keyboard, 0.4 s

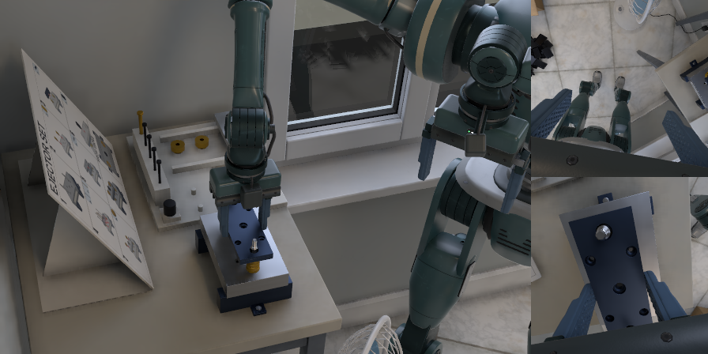R 3 1055 1105, -1 100 -1, 95 1 30, 58. L 304 783 909, 0 100 0, -85 0 53, 110. Base. Camera 1171, 3 65 76, 100 -4 0

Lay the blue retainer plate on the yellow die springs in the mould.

R> f4 z12
